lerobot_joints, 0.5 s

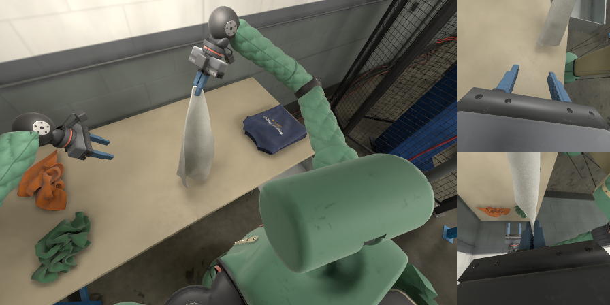R joints 81 39 -49 117 114 -93 154, 609 -55 1368, -13 54 -83, -95 -31 -5, 3. L joints 88 67 -81 113 120 -73 -52, 682 272 1183, -6 -59 -81, -99 10 1, 59. Torso joints 750. Base. Camera 113 201 1828, 43 -38 -82, -56 -83 9
{"right_j1.pos": 81.4, "right_j2.pos": 39.1, "right_j3.pos": -49.1, "right_j4.pos": 116.7, "right_j5.pos": 114.1, "right_j6.pos": -93.4, "right_j7.pos": 154.2, "right_grip.pos": 3, "left_j1.pos": 87.6, "left_j2.pos": 67.0, "left_j3.pos": -80.5, "left_j4.pos": 113.4, "left_j5.pos": 119.7, "left_j6.pos": -73.5, "left_j7.pos": -51.9, "left_grip.pos": 54, "t1.pos": 749.7, "forward.pos": 0.0, "left.pos": 0.0, "turn_left.pos": 0.0}

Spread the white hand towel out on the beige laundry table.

{"right_j1.pos": 82.7, "right_j2.pos": 37.5, "right_j3.pos": -47.9, "right_j4.pos": 118.0, "right_j5.pos": 116.7, "right_j6.pos": -90.1, "right_j7.pos": 161.5, "right_grip.pos": 1, "left_j1.pos": 87.1, "left_j2.pos": 67.4, "left_j3.pos": -79.7, "left_j4.pos": 113.2, "left_j5.pos": 121.6, "left_j6.pos": -73.9, "left_j7.pos": -54.3, "left_grip.pos": 54, "t1.pos": 749.7, "forward.pos": 0.0, "left.pos": 0.0, "turn_left.pos": 0.0}
